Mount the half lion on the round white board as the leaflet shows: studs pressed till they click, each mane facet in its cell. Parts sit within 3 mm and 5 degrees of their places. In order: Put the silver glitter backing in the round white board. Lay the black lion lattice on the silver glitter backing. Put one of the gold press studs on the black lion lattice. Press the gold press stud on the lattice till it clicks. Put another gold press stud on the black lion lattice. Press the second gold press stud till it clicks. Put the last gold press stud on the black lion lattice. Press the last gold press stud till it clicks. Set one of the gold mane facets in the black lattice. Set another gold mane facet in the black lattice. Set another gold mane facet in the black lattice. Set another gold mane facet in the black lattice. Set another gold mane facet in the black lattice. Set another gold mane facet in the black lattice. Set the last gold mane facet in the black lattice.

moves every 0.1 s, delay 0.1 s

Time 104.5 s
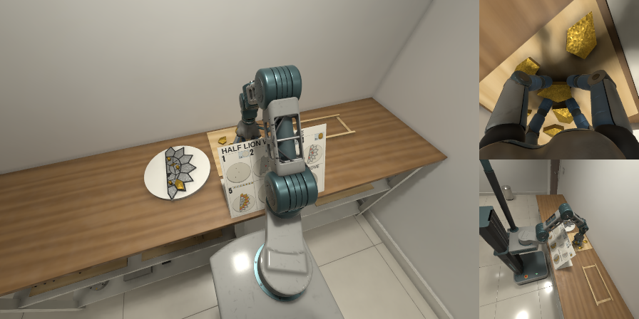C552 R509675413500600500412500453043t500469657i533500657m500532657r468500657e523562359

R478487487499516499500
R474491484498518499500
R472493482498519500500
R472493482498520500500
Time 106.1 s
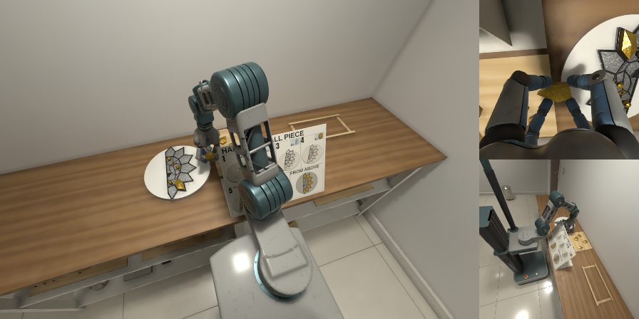C552 R465661385499600493417503555043t500469657i533500657m500532657r468500657e499554341

R472498481498519500500i495500498m501496499
R472498482498519500500
R472498482499519500500
R471498482499519500500
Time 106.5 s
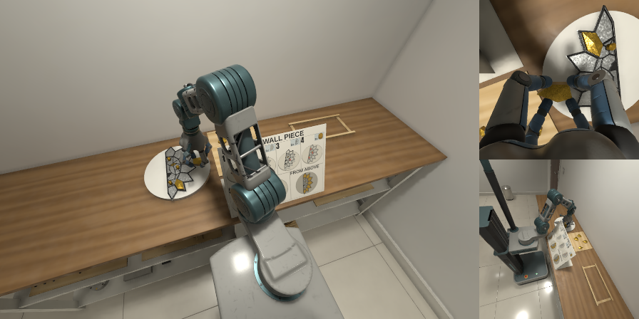C552 R453660377498600492435505576043t500469657i532500657m500532657r468500657e493553337

R472498482499519500500
R475500484498518500500
R480505487499514500500
R486509491499510500500
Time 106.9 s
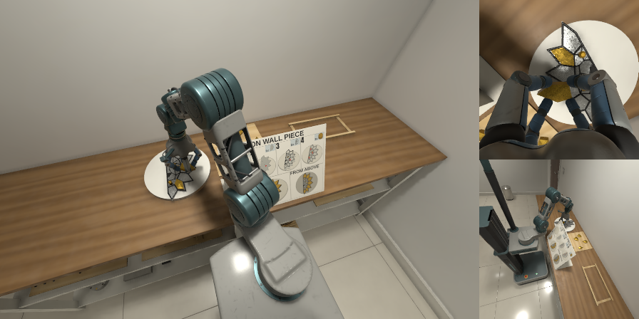C552 R443659370496600491455506589043t500469657i532500657m500532657r468500657e486554333

R493512495
R497513498
R499511500t500502500m501496499r503500499
R499507500m501496499
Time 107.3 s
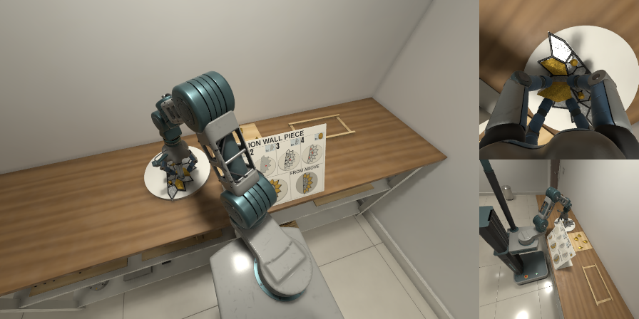C552 R438664367496599490467508594043t500469657i532500657m500532657r468500657e483555334

R500504500m501496499
R501503500m501496499
Rm501496499
R500501500m501496499
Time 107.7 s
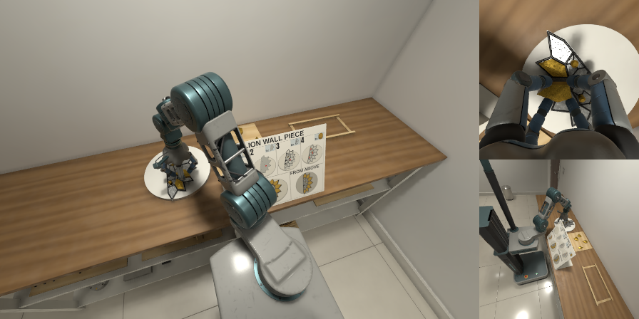C552 R438666366495599490466508594043t500469658i532500657m500532657r468500657e482556335

Rt500503499m501496499
Rm501496499
Rm501496499
Rm501496499
Rm501496499
Rm501496499
Rm501496498
R500503500501501500500m501496498
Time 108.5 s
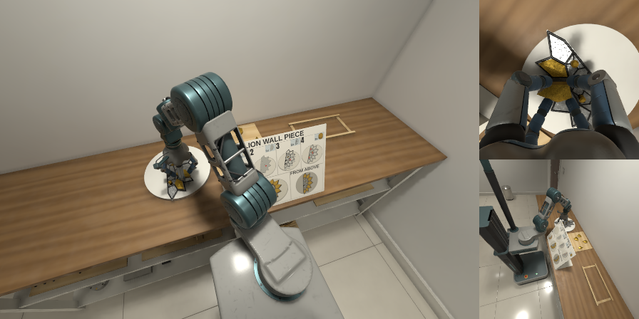C552 R438667366495599490466508594043t500469657i532500657m500532657r468500657e481556335

R500509500501501501500m501496499
R501512500501500501500m502496499
R501512501m502496499
R500509500t500501499i497500499m501498499r501500499
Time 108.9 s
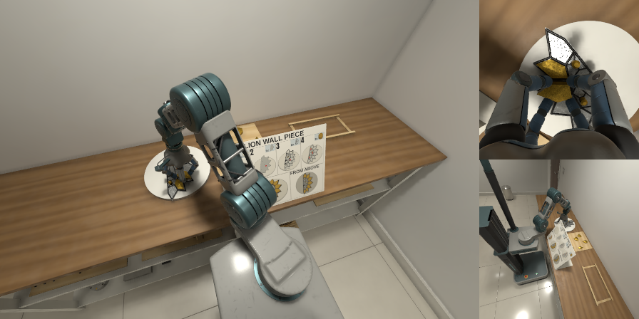C552 R438671367494599491467506594043t500469657i532500657m500532657r468500657e481557335

Rt500499500i499500500m500500499r501500500
R500501500t500498500i502500500m500502500r498500500
Rt500498500i503500500m500502500r498500500
Rm500502500r498500500
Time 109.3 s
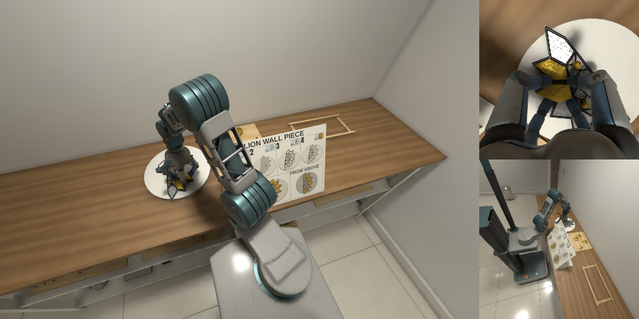C552 R438672367494599492467506594046t500468657i534500657m500533656r467500657e480558336

Rt500497500i501500500m500501500
Ri499500500
Ri500500501m500501500
R500499500m500501501
R500498500
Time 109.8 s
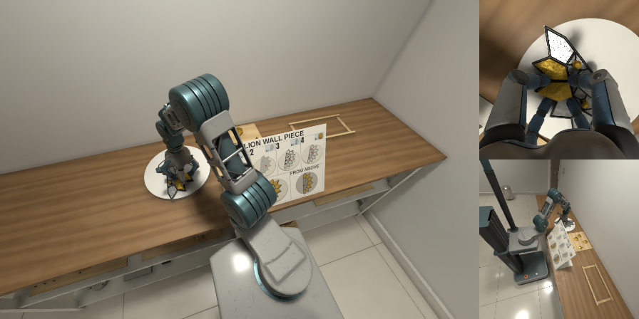C552 R438672367494599492467506594050t500465657i535500657m500534656r465500657e480558336

R500497500
hold
hold
hold
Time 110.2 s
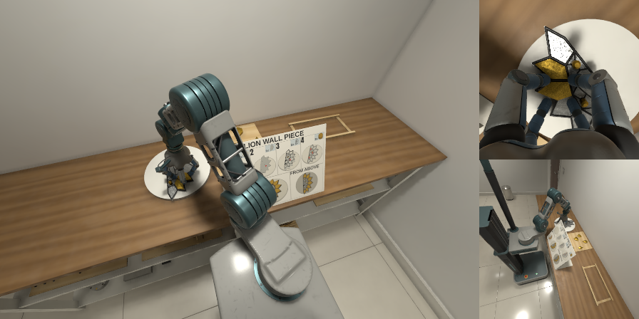C552 R438671367494599492467506594052t500464657i535500658m500535657r465500657e480557336

R502492501
R506485503500501500500i499500500m500499500
R518483511500505500500t500504499i494500498m500494498r504500499
R531486520500509499500t500501500i499500500m500499500r499500501
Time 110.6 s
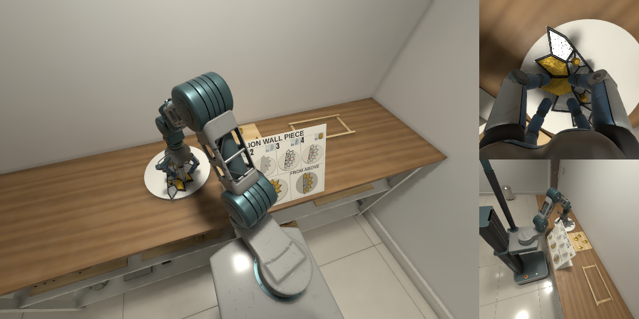C552 R439668367494600492467506594051t500464657i535500658m500535657r465500657e482556335

R541490527500512499500t500503499i495500499m500496499r504500499
R546493529501513499500t500500501i501500501m500502501r499500501
R548495530501513498500
R548495531501513498500m500502501
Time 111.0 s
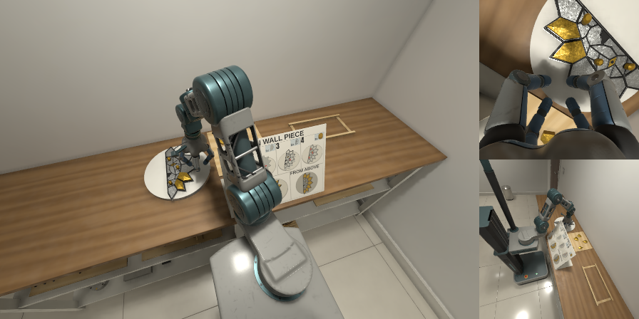C552 R456664379494600494485505599046t500467657i532500657m500532657r467500657e492553337

R547495531501513498500
R548496531501513498500i501500500
R548497531501513498500
R548498531501513498500
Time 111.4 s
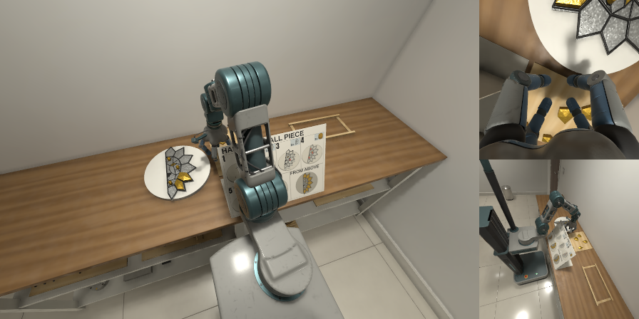C552 R474662390495600496501504600048t500467658i533500658m500534658r466500658e502553341

R548499530501513498500
R548499531501514498500
R548500531501514499500
R547501531501513499500
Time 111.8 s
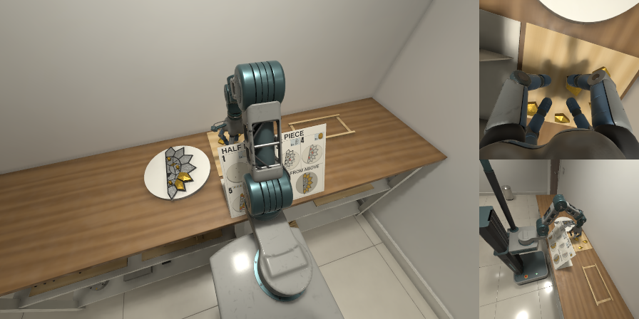C552 R497661405497600498523503597048t500467658i534500658m500534658r466500658e511555348

R547501531501513498500
R546501530501513498500
R542501526501512498500
R535502522502509499500
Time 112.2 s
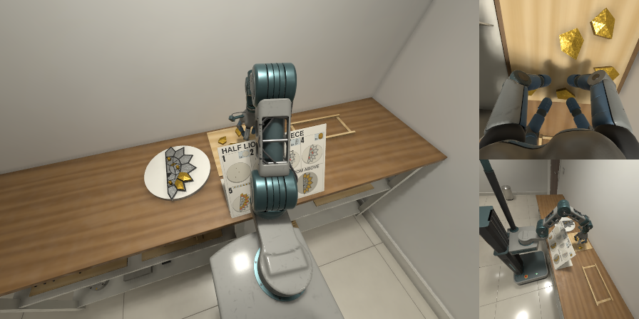C552 R514662417499600499539502592048t500467658i534500658m500534658r466500658e520559356

R522505514502506499500
R511508507
R503507503500501500500
R501504502
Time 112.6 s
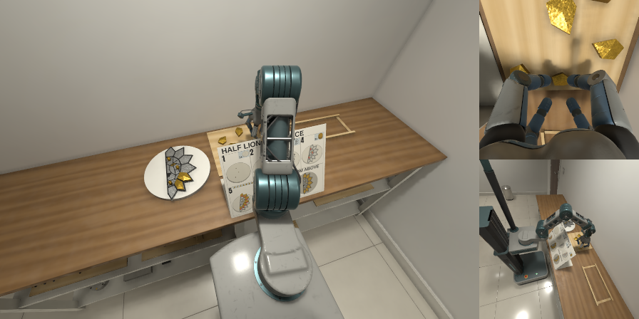C552 R524664423500600500548500588048t500467658i534500658m500534658r466500658e524562360

hold
hold
R499500499
hold
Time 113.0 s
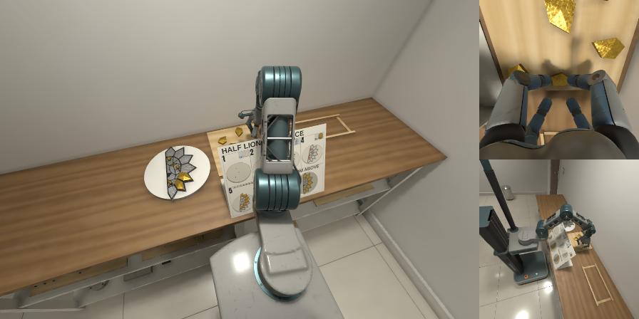C552 R524665424500600500548500588048t500467658i534500658m500534658r466500658e525563361

hold
hold
R500507500
R500515500500499500500
R500523500
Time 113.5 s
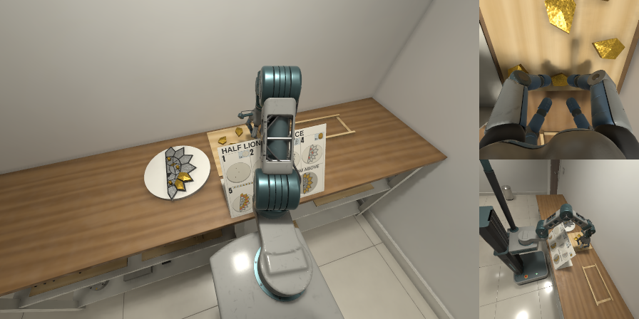C552 R524666424500600500548500588048t500467658i534500658m500534658r466500658e525563362

R500525500
R500522500
R500515500
R500508500
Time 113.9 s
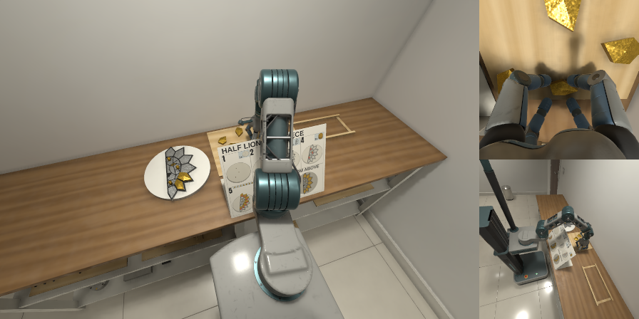C552 R524675423500600500547501588048t500467658i534500658m500534658r466500658e525567365

hold
hold
Rt500506500i495500500m500495500r505500500
hold
Rt500506500i495500500m500495500r505500500
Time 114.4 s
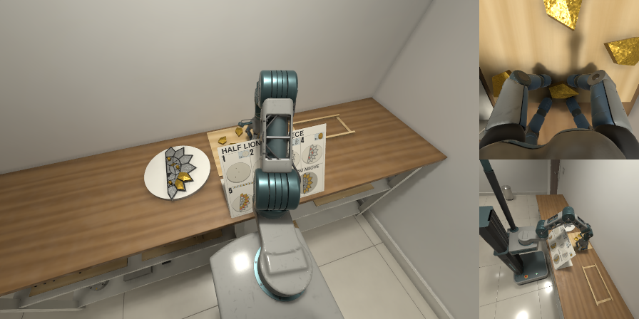C552 R524677423500600500547500588048t500467658i534500658m500534658r466500658e525568366

Rt500504500i495500500m500495500r505500500
Rt500503499i496500499m500496499r504500499
Rt500505498i494500498m500494498r506500498
Rt500504498
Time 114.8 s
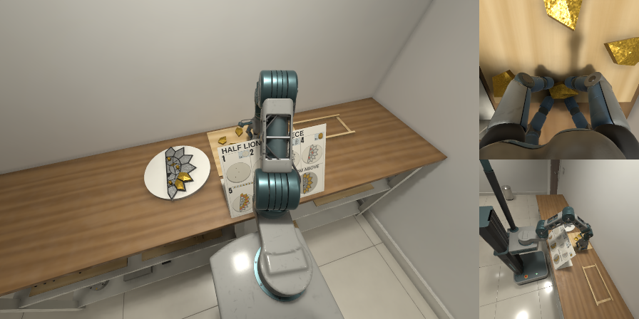C552 R524677423500600500547500588036t500473658i528500658m500528658r472500658e525568366

R499500500500499500500t500503499
hold
R500500500
hold
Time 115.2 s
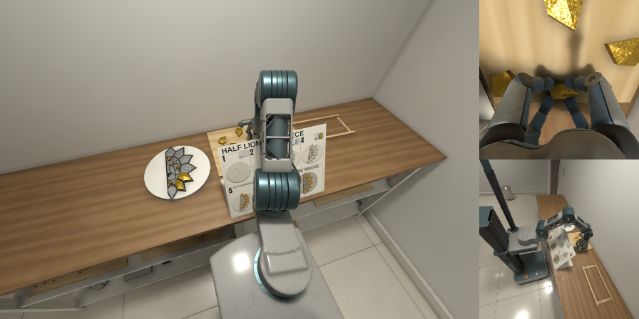C552 R524677423500600500546500589034t500475657i527500657m500527657r473500657e525568366

hold
R499492499
R497485498
R493482494500495500500
R489485491500489500500
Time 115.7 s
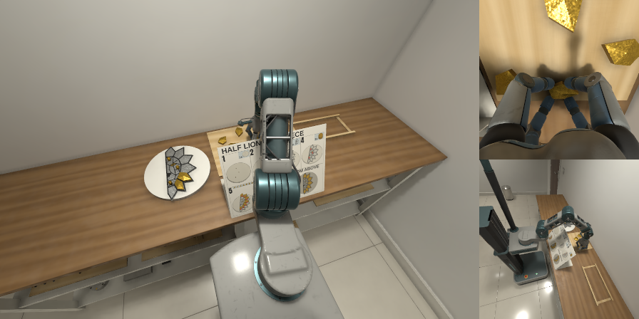C552 R524674423500600500547500589034t500475657i527500657m500527657r473500657e524567364

R484490488500484500500
R481494486500482500500
R479495485500481500500
R479495484500480500500
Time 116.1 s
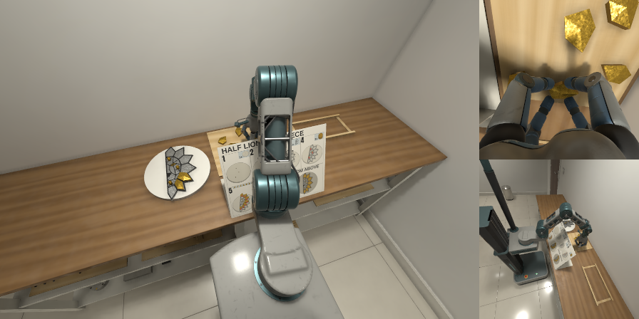C552 R518670418500600500528500596034t500475657i527500657m500527657r473500657e521562360

R480496484499480500500
R479496484499481500500
R479495484500481500500
R479495484500481500500
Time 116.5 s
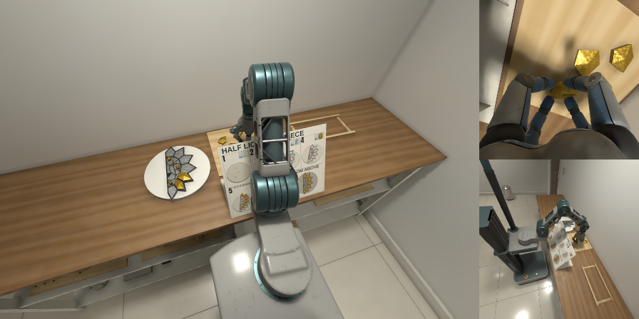C552 R509668412500600500499500600034t500475657i527500657m500527657r473500657e517558355

R479496484499481500500e495494490
R479496484499481500500
R480496484500481500500
R479495484500481500500
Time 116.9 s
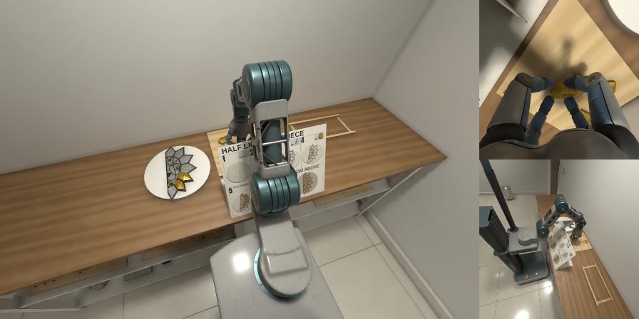C552 R500666405500600500472500596034t500475657i527500657m500527657r473500657e515556350

R479496484500481500500
R479496484499481500500
R479496484499481500500
R479497484500481500500
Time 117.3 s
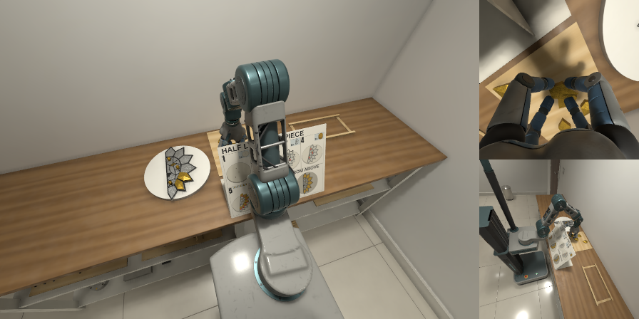C552 R491664398500600500446500584034t500475657i527500657m500527657r473500657e511553345

R479497484500480500500
R479496484500480500500
R479497484499481500500
R479497485500481500500
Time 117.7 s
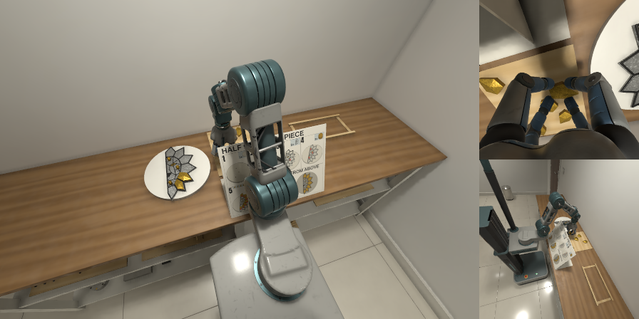C552 R483663391500600500424500565034t500475657i527500657m500527657r473500657e508552341

R479497484500481500500
R479497484501481499500
R480498484502481499500
R479498484502481498500
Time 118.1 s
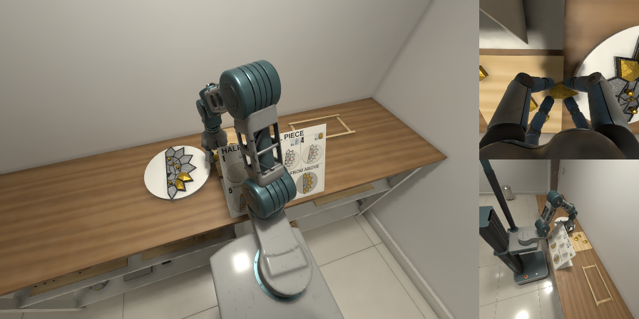C552 R474661385501600501409500542034t500475657i527500657m500527657r473500657e505551337

R479497484502481498500
R479498484502481498500
R479498484503481498500
R480498484503481498500
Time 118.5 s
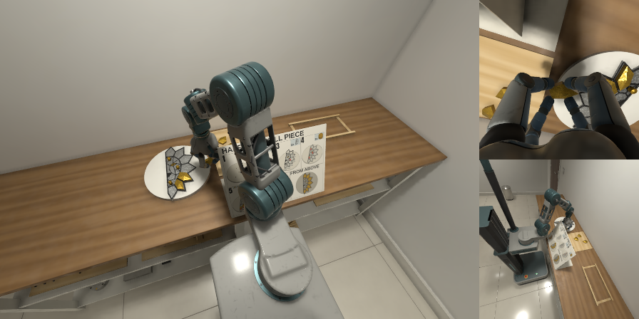C552 R465661378502600504401502515034t500475657i527500657m500527657r473500657e501550333

R479498484502481498500
R480499484502481498500
R479499484502481499500
R479499483502481499500
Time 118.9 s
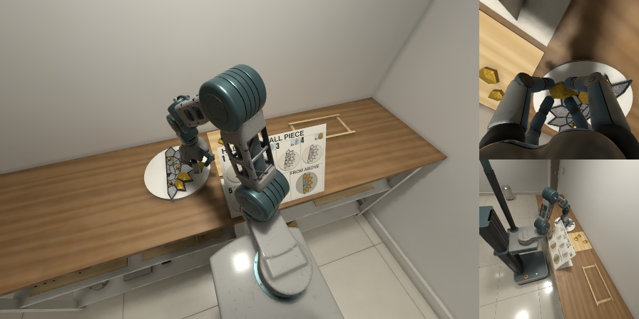C552 R457660371503600509401505488034t500475657i527500657m500527657r473500657e497550328

R480499484503482498500
R479499484503481498500
R479499484502481498500
R479499484502481498500
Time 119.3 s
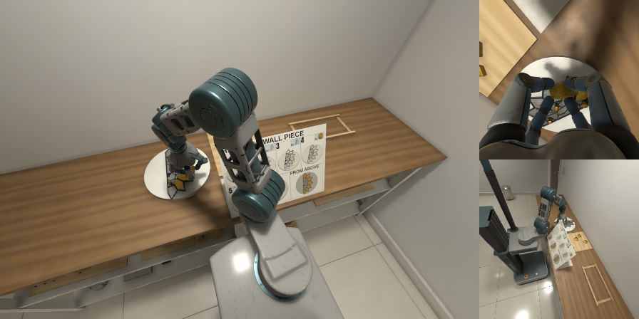C552 R448659365503599514408508461034t500475657i527500657m500527657r473500657e493550325

R480499484502481498500
R480499483503481499500
R480499484503481499500
R480499484502481498500
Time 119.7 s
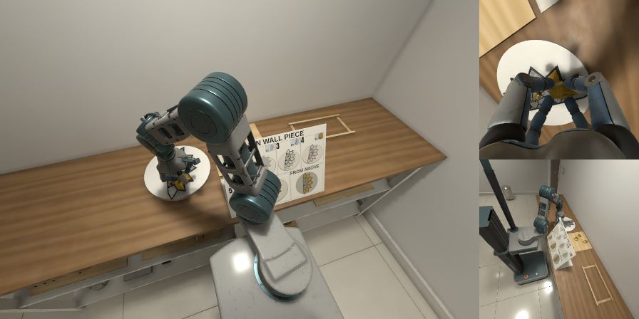C552 R441659359502599517421511440034t500475657i527500657m500527657r473500657e489550321

R480500485502482498500t500501500i495501498m500495498r505501498
R482501486502483499500
R486505489502486499500
R491509493501490499500t500502499i495501498r505501498
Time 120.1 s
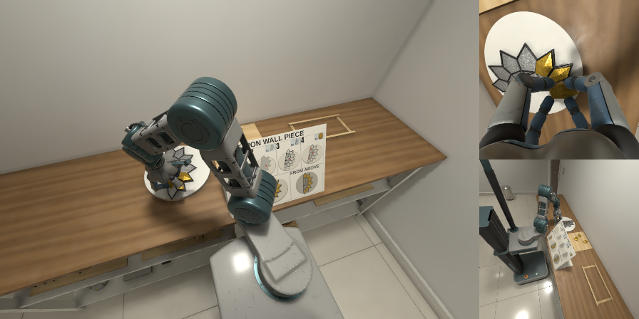C552 R431659352498598520442516420034t500474658i527500657m500527657r473500657e485551318

R494512496i495501498r505501498
R497513498i495501498r505501498
R499511499i495501498r505501498
R500507500i495501498r505501498
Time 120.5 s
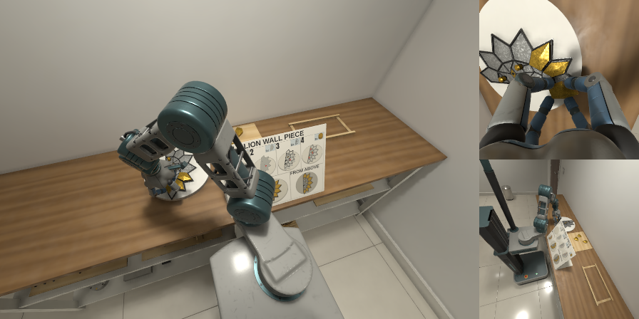C552 R428663349498598521450517415034t500474657i527500657m500527657r473500657e481552318

R501504500i495501498r505501498
R501503500
hold
R500501500
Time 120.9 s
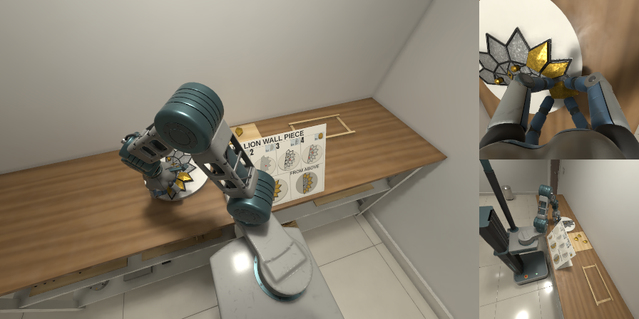C552 R428666349497598521449517415034t500474657i527500657m500527657r473500657e479553318

hold
hold
hold
R500506499
R501511499500499500500
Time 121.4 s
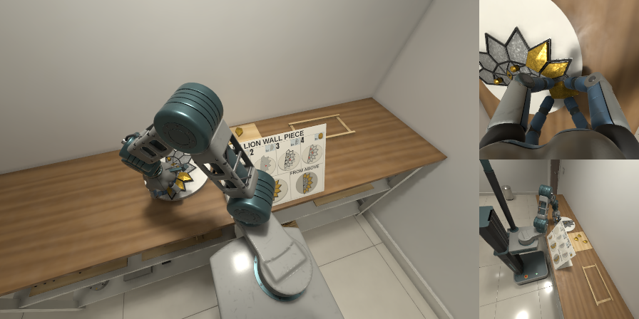C552 R428666349497598521449517415034t500474657i527500657m500527657r473500657e479553318

R501513500
R500510500i496501499m500497499r504501499
R500506500t500501500i499500500m500499500r501500500
Rt500499500i501500500m500501500r499500500
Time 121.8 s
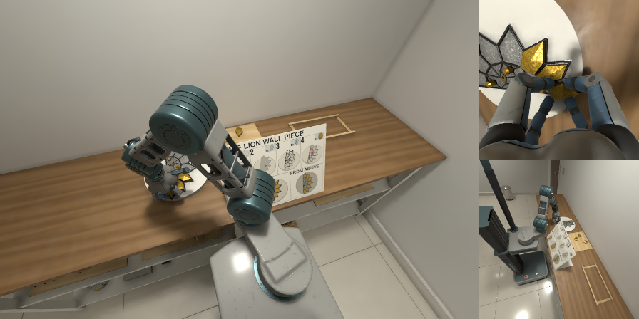C552 R428671349497598521450517415033t500475657i527500657m500527657r473500657e476555319

Rt500496500i503500500m500503500r497500500
hold
hold
Rt500497501m500500499
